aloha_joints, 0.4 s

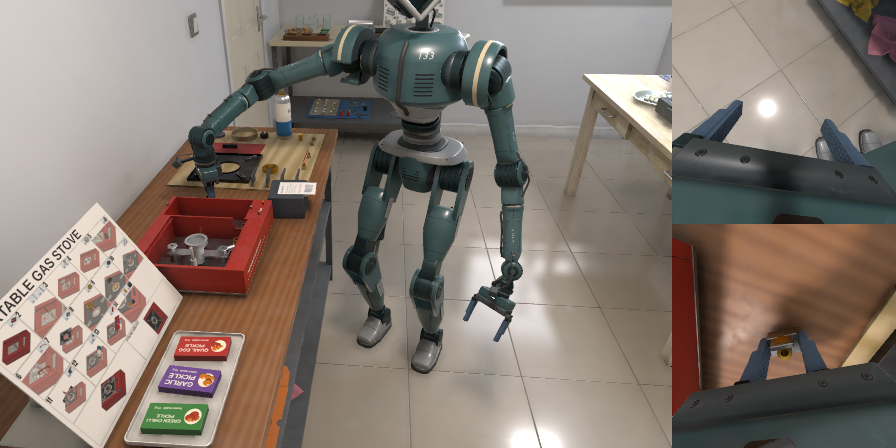R joints 56 57 -69 63 77 -75 -142, 497 -479 821, 0 -1 -100, -55 -84 0, 39. L joints -11 18 -1 34 -64 25 -123, 224 370 467, 51 -17 -84, -35 -94 -2, 110. Torso joints 433. Base. Camera 1485 633 1618, -71 -46 -53, -54 84 -1
[-0.185, 0.316, -0.011, 0.592, -1.116, 0.437, -2.144, 1.00, 0.977, 0.993, -1.198, 1.095, 1.346, -1.306, -2.487, 0.35, 0.433, 0.000, 0.000, 0.000]

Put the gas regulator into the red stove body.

[-0.185, 0.316, -0.010, 0.590, -1.115, 0.438, -2.145, 1.00, 1.042, 1.007, -1.177, 1.193, 1.332, -1.411, -2.355, 0.00, 0.433, 0.000, 0.000, 0.000]
